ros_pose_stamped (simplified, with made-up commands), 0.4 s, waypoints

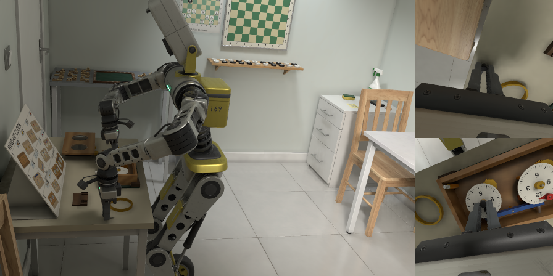R 302 -58 59, -21 2 -98, 10 99 0, 12. L 347 351 21, 0 0 -100, 13 -99 0, 12. Base. Camera 379 1680 854, -24 -90 -37, -97 21 11
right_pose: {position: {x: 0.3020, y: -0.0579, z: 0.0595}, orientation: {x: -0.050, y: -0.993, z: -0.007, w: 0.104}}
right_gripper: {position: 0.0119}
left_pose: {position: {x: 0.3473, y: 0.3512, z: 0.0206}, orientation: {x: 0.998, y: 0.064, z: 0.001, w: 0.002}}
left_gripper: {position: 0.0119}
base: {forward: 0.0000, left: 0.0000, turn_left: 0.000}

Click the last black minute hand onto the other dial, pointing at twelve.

right_pose: {position: {x: 0.3023, y: -0.0581, z: 0.0615}, orientation: {x: -0.050, y: -0.994, z: -0.006, w: 0.101}}
right_gripper: {position: 0.0002}
left_pose: {position: {x: 0.3483, y: 0.3516, z: 0.0493}, orientation: {x: 0.998, y: 0.064, z: 0.000, w: 0.002}}
left_gripper: {position: 0.0002}
base: {forward: 0.0001, left: 0.0000, turn_left: 0.000}
